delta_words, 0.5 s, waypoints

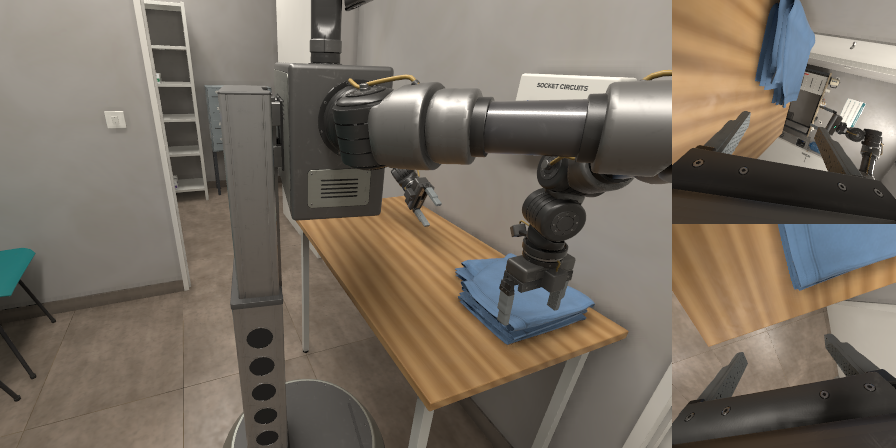R 391 424 552, 9 99 4, 95 -10 29, 108. L 332 442 1077, 34 41 -85, 15 -91 -38, 90. Base. Camera 1397, 1 41 91, 100 -3 0

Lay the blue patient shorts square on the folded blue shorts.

done
